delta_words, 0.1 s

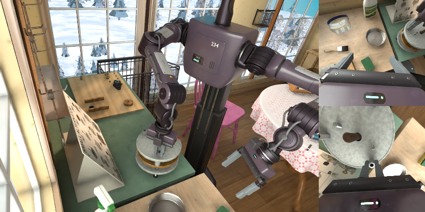R 73 679 638, -1 100 -1, 91 0 -42, 16. L 303 579 456, -56 83 -8, -13 0 99, 110. Base. Camera 836, 6 57 82, 99 -11 0

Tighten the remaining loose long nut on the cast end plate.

R away 1 cw 1 open 10 L left 1 up 2 tipaway 0 B500500500
